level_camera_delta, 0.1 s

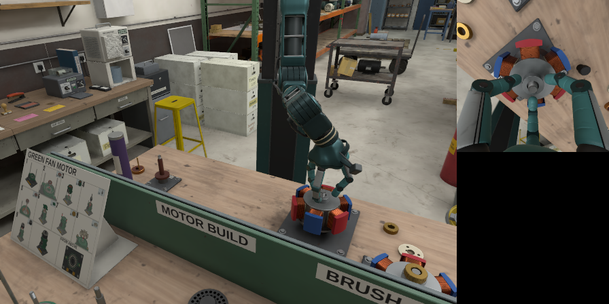R 241 490 674, -1 100 0, -100 0 10, 47, tips 0 -31 152, 28 16 152, -28 16 152. Base. Camera 1383, -1 47 88, 100 3 0

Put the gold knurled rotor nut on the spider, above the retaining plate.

R512478500500504500501t500499501i500500500m499500500 B500500500
